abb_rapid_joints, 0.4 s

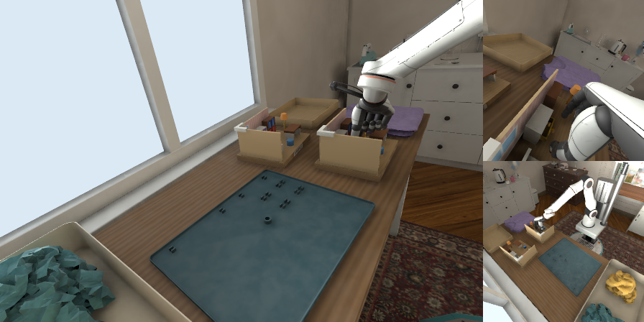R joints 26 15 110 -62 43 93, 576 -352 71, 22 -1 -98, 1 -100 1, 36, tips 21 27 177, 21 106 178, 9 61 105, -14 57 94, -31 55 85. Torso joints 357. Base. Camera 337 532 486, 60 -65 -47, -78 -61 -14
MoveAbsJ [26.4,15.2,110.2,-62.0,42.8,93.0], vmax, fine, tool0;
g_MoveTo 36.0;
Set_thumb [21.0,26.6,177.0];
Set_index [21.4,106.3,178.3];
Set_middle [9.1,61.5,105.1];
Set_ring [-13.9,57.4,93.7];
Set_little [-30.7,55.4,84.6];
Set_torso [356.9];
Set_base [0.0,0.0,0.0];

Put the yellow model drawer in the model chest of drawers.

MoveAbsJ [29.6,16.6,109.0,-60.3,39.0,92.3], vmax, fine, tool0;
g_MoveTo 35.9;
Set_thumb [21.0,26.7,177.0];
Set_index [21.6,106.9,178.3];
Set_middle [9.0,62.1,104.6];
Set_ring [-13.9,57.4,93.4];
Set_little [-30.4,55.5,84.8];
